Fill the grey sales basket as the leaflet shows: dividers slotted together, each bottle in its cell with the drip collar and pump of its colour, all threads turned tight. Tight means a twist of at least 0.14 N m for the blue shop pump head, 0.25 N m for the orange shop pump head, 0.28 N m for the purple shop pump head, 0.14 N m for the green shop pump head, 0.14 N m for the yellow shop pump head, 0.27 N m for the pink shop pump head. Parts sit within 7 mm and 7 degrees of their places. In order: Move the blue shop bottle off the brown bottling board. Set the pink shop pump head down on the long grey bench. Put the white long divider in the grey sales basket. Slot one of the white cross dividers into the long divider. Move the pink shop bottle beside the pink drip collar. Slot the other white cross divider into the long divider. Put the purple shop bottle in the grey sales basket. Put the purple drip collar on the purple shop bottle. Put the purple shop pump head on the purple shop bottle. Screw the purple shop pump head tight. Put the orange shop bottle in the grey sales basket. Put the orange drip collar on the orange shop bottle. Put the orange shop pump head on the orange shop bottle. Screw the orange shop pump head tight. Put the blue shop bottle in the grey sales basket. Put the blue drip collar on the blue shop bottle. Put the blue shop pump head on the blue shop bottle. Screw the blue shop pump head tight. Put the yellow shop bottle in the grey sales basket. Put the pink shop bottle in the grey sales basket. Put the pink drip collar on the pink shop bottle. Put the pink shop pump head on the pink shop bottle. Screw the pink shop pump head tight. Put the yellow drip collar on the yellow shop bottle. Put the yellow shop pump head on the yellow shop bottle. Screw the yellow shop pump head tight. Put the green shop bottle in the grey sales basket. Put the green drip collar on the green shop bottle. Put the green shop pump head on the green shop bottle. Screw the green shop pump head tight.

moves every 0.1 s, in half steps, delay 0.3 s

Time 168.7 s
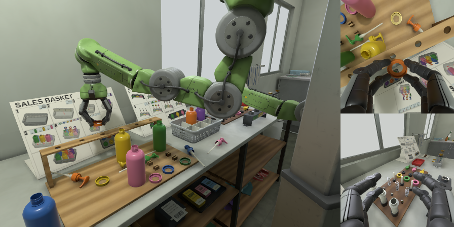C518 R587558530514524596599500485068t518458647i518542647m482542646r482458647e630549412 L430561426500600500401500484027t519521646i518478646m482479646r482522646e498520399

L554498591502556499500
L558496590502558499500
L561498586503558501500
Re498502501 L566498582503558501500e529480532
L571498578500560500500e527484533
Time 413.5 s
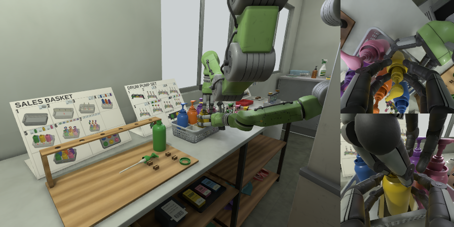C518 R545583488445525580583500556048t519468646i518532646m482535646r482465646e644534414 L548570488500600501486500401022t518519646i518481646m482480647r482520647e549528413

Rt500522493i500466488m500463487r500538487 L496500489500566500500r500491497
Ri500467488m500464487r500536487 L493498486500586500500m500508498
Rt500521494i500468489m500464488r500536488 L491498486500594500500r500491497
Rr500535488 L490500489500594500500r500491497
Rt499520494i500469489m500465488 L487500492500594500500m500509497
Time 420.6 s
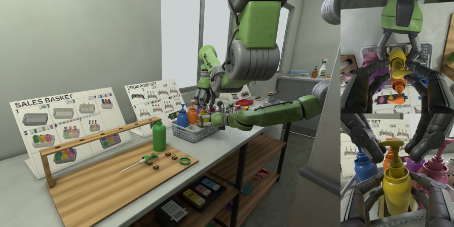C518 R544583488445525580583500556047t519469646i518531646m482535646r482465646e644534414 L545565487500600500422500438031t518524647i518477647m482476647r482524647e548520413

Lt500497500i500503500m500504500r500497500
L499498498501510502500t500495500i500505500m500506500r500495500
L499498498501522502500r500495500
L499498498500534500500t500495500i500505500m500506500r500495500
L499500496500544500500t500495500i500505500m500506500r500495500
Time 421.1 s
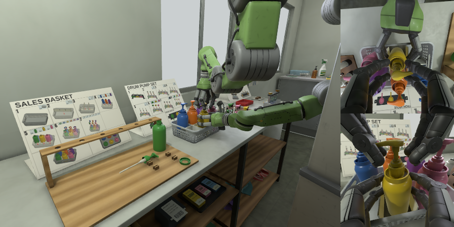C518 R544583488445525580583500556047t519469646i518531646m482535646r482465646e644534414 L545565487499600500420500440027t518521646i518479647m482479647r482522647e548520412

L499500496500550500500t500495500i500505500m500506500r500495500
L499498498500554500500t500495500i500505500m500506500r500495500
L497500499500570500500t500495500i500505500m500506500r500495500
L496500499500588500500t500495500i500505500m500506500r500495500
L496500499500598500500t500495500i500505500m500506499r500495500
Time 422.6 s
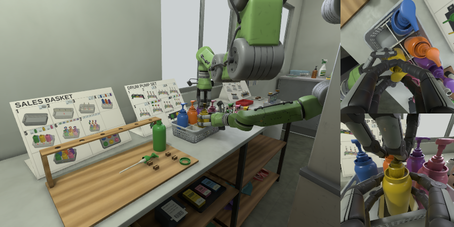C518 R544583488445525580583500556047t519469646i518531646m482535646r482465646e644534414 L543565489500600500508500600000t518504645i518495645m482497646r482506646e547510412

L503500501502600499500
L503498501502600499500
L504498501500598500500
L504500501500580500500
L504500499500556500500t500480488i500532479m500532478r500468479
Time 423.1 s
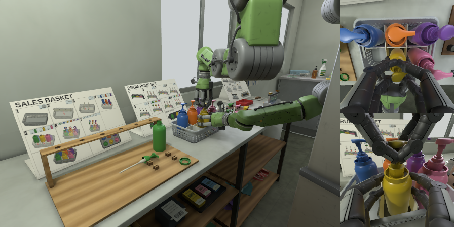C518 R544583488445525580583500556047t519469646i518531646m482535646r482465646e644534414 L543565490500600500586500551000t519504645i518494645m482497646r482506646e547506413

L501500497500530500500
Lt499477486i500536476m500535475r500464475
Lt499475484i500539472m500538471r500461471
hold
L501500497500504500500
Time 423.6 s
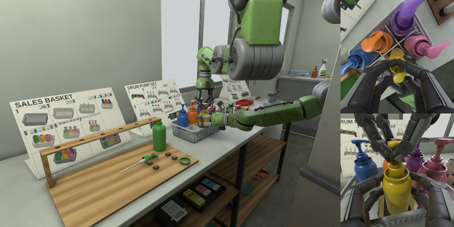C518 R545583488446524580583500556047t519469646i518531646m482534646r482465646e644534414 L544565490500600500600500509000t519503645i518494646m482497646r482506646e547504413

L501500497501510502500
L501500497501518502500
L501500497500522500500
L501500497498522501500
hold
L501500497500506500500i500539471
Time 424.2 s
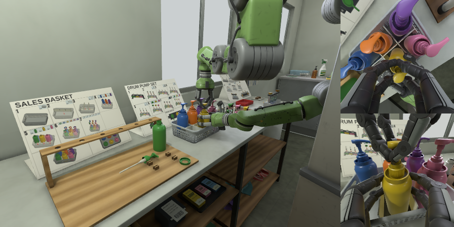C518 R545583488446524580583500556047t519469646i518531646m482534646r482465646e644534414 L544565490500600500600500500000t519503645i518494646m482497646r482506646e547504413

hold
hold
L499500498501486502500i500539472m500537472r500461472
L499500498501468502500t499485490i500528482m500526482r500472482
L499500496501452502500t499503498i500505495m500502495r500495495
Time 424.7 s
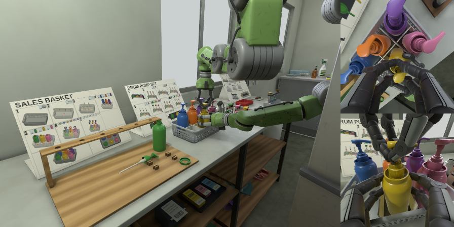C518 R545583488446524580583500556047t519469646i518531646m482534646r482465646e644534414 L544565490501600500600499492000t519502645i518494646m482498645r482506646e547503413

L499500496500440500500t500516501i500487500m500484500r500513500
L497500499500446500500t500517502i500484501m500483501r500515501
L497498499500460500500
L499498498500478500500t500506501
L499494498501492502500
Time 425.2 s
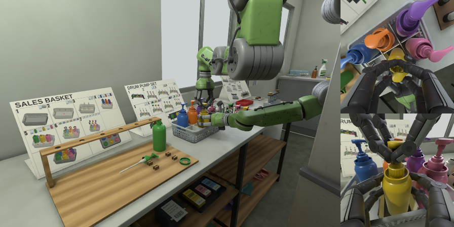C518 R544583488445525580583500556047t519469646i518531646m482534646r482465646e644534414 L544565490501600500595500532006t518512645i518490644m482491644r482510645e547506413

L501482497
L501468497t500499500
L501458497
L501456497
L499472498
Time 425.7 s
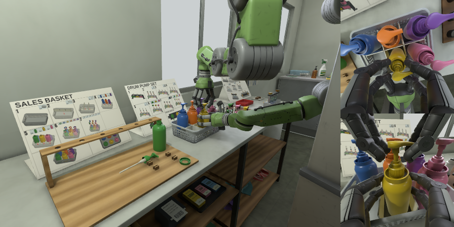C518 R544583488445525580583500556047t519469646i518531646m482534646r482465646e644534414 L543563490500600500589500545027t518522646i518479646m482479646r482521646e547505413

L500490500
hold
hold
Rt500515496i500477494m500473492r500527492
Rt500505499i500492499m500490499r500510499
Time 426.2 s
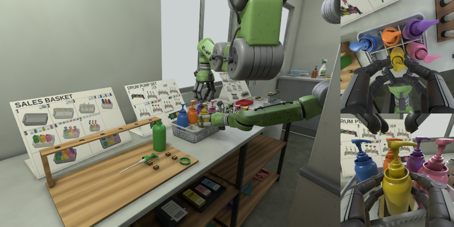C518 R544583488445525580583500556047t519469646i518531646m482534646r482465646e644534414 L543556490500600500589500545026t518521646i518479646m482479646r482521646e547502413

Rt500499500i500501500m500501500r500500501
Rt500499500i500501500m500501500r500499500
Rt500499500i500501500m500501500r500499500
Rt500498500i500501500m500501500r500498500
Rt500494500i500506500m500505500r500495500
Rt499491500i500509500m500508500r500493500
Rm500505500r500495500
Rt499497500i500504500m500502500r500499500
R502496495m500499500 L498498494
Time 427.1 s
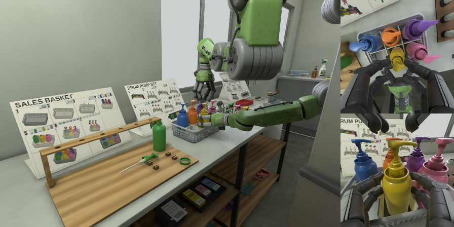C518 R544583488445525580583500556055t519464646i518535646m482538646r482461647e644534414 L543556490500600500589500545026t518521646i518479646m482479646r482521646e547502413

R514492480 L488498485e496514489
R525486463 L477500472e492524479
R536474457500504500500 L463500456e488528468
R545462465500508500500e523490498 L452498445e488524460
R550442490497514499500e523494498 L449500442e488524460
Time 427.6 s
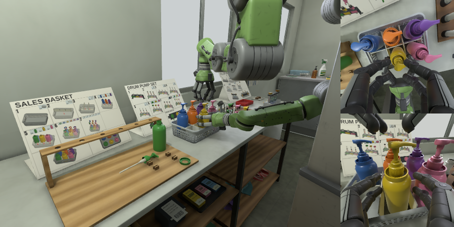C518 R547582485445525580583500556068t518458646i518542646m482542647r482458647e648533413 L541556488500600500589500545026t518521646i518479646m482479646r482521646e547504410

R554424519496520499500e521494494 L454500449e490522465
R555416535495522498500e517492494 L465502462e493512475
R557412539495524498500e512492491 L476502475e496504484
R557414539496526499500e512476487 L489500487e498502494
R557418541495526498500e502486487 L498498494e499500498
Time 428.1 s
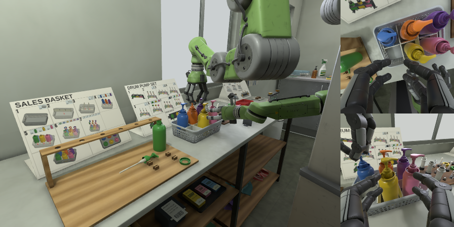C518 R560568483456528585589501546068t518458646i518542646m482542647r482458647e659529410 L529556474500600501589500545026t518521646i518479646m482479646r482521646e544510400

R560426548497528497500e491504486 Le500494500
R565436557497530497500e481518488 Le500494500
R566446565499530498500e472512489
R565460572504528501500e466508493
R565472579508528499500
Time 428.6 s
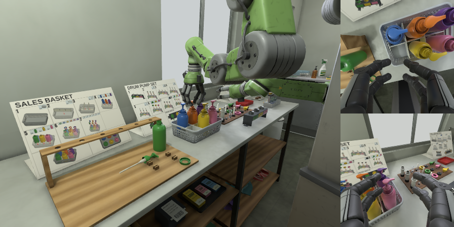C518 R576547495477533592597500524068t518458646i518542646m482542647r482458647e660527406 L527556472500600500589500545026t518521646i518479646m482479646r482521646e544510399

R566484582508528499500
R563492586508528499500
R559500587508526499500
R551508592508524499500
R539518596508524499500
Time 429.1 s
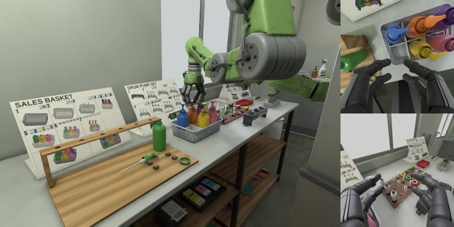C518 R592539514498530595600499502068t518458646i518542646m482542647r482458647e652529405 L527556472500600500589500545026t518521646i518479646m482479646r482521646e544510399

R521526592
R505532583
R497528563501502502500
R495520540
R496510518
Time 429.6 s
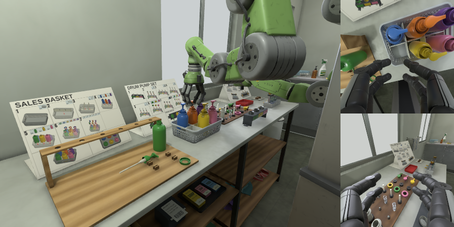C518 R604544542518524595598499482068t518458646i518542646m482542647r482458647e636534420 L527556472500600500589500545026t518521646i518479646m482479646r482521646e544510399

R499502504
hold
hold
B500501501
B497509504
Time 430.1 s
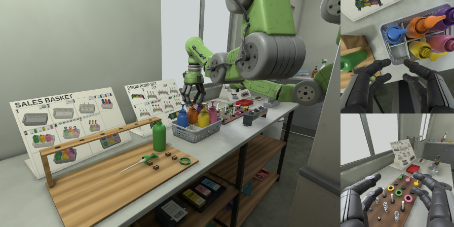C518 R603548549518524595598500481068t518458646i518542646m482542647r482458647e633534425 L527556472500600500589500545026t518521646i518479646m482479646r482521646e544510399

B493523510
B488535515
B486541518
B487539517
B491529513
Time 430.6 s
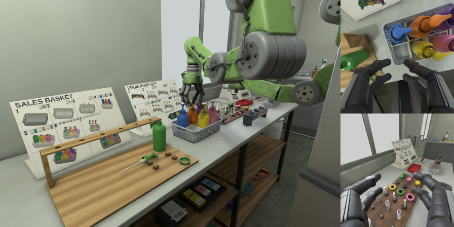C518 R596549547516525595599501483068t518458646i518542646m482542647r482458647e625534419 L522556468499600499589501546026t518521646i518479646m482479646r482521646e536510391

B496513506
hold
hold
hold
hold
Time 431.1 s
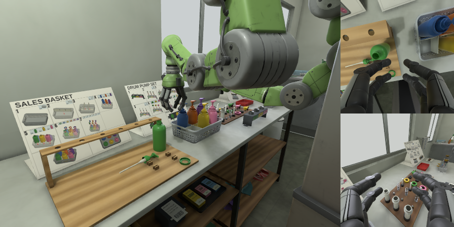C518 R573546531512524596599499488068t518458646i518542646m482542647r482458647e614534411 L502556449501600501586499551026t518521646i518479646m482479646r482521646e526510380

hold
hold
hold
hold
hold
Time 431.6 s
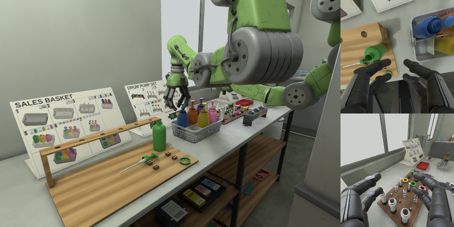C518 R576548534512524596599500488068t518458646i518542646m482542647r482458647e614534411 L505556452500600500586500550026t518521646i518479646m482479646r482521646e527510379

L492504496500494500500t500503500i500498500m500497500r500503500
Re500498500 L471512485500488500500t500508500i500492500m500492500r500508500e492520496
L450518473500484500500t500514500i500487500m500487500r500513500
L437522467500480500500t500516500i500484500m500484500r500516500
L437524467500478500500t500511500
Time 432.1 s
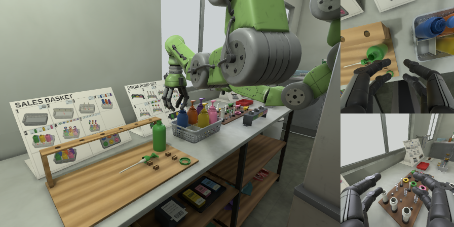C518 R577548535512525596599500488068t518458646i518542646m482542647r482458647e614534411 L503557451500600500585500553028t518522646i518478646m482478647r482522647e526512379

L446524473501480502500
L467522484501486502500
L487520492
L496512495
hold
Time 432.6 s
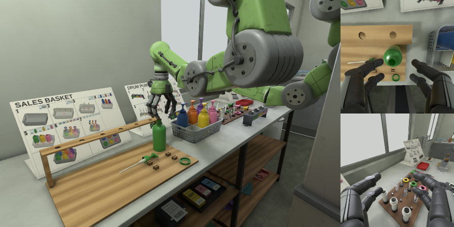C518 R576548534512524596599500488068t518458646i518542646m482542647r482458647e614534411 L488563444500600500574500567061t518539647i518462646m482462647r482538647e523516377

hold
L502518499
L502540499
L502550499
L502550499
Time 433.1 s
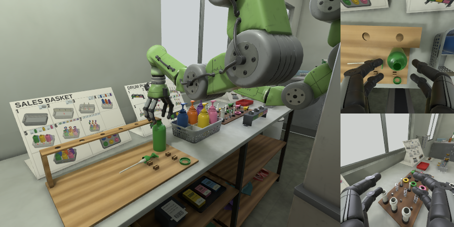C518 R576548534512524596599500488068t518458646i518542646m482542647r482458647e614534411 L486566444500600500573500568062t518539647i518461646m482461646r482539647e523518377

L501540497
R501498497 L501526497
L501512497
hold
hold
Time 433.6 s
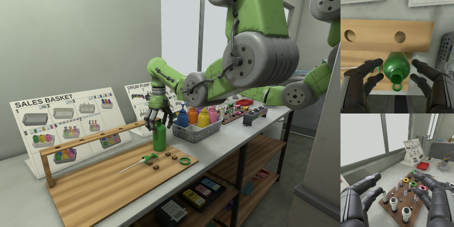C518 R576548534512524596599500488068t518458646i518542646m482542647r482458647e614534411 L487578444500600500573500568062t518539647i518461646m482461646r482539647e523523376

hold
Lt500494500i500506500m500506500r500494500
Lt500489500i500511500m500511500r500489500
Lt500488500i500512500m500512500r500488500
Lt500498500i500503500m500504500r500496500
Lt500493498i500511498m500511498r500490498
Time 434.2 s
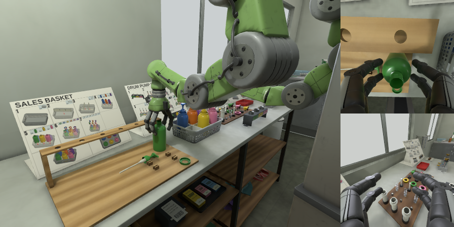C518 R576548534512524596599500488068t518458646i518542646m482542647r482458647e614534411 L487579444500600500573500568057t518536647i518463646m482463647r482537647e523523376

Lt500487496i500520494m500520494r500481494
Lt500484495i500523493m500524493r500477493
Lm500522493
L504488501
L510468505
L522448513
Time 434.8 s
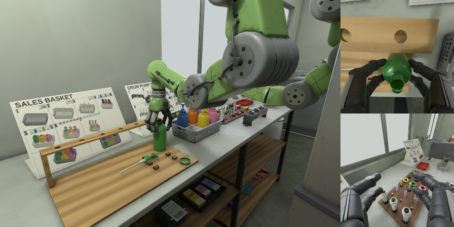C518 R576548534512524596599500488068t518458646i518542646m482542647r482458647e614534411 L487579444500600500573500568043t519529646i518470646m482471646r482530646e523523376

L539434524
L553432534
L564438543500498500500
L573454550
L579474554
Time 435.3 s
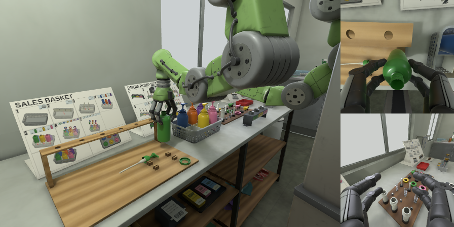C518 R576548534512524596599500487068t518458646i518542646m482542647r482458647e614534411 L494566449499600500573500568043t519529646i518470646m482471646r482530646e524517379

L582488555
L582496555
L581498554501498497500
L576498551
L561504540
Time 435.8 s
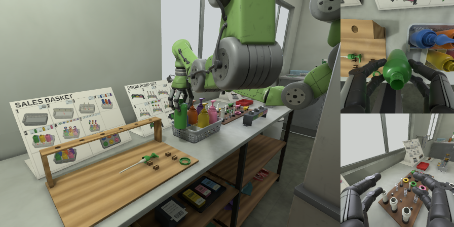C518 R576548534512524596599500487068t518458646i518542646m482542647r482458647e614534411 L516559464499600500572501569043t519529646i518470646m482471646r482530646e528514390

L539512524
L517512511
L505504502
hold
L499500496
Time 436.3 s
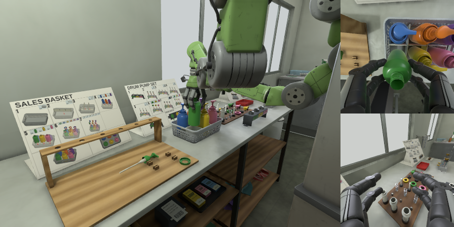C518 R576548534512525596599500487068t518458646i518542646m482542647r482458647e614534411 L530561474500600500572501570043t519529646i518470646m482471646r482530646e532514398

hold
L499512498
L497532497
L497552497
L499562496
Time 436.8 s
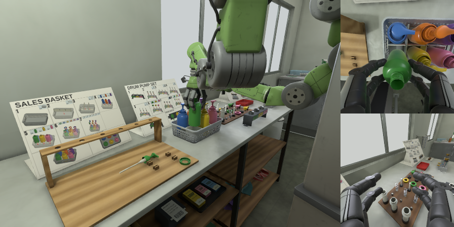C518 R576548534512524596599500488068t518458646i518542646m482542647r482458647e614534411 L530562474500600500572500570043t519529646i518470646m482471646r482530646e532515398

L499560496
L499546498e501512496
L501532497
L501526497
L501518497
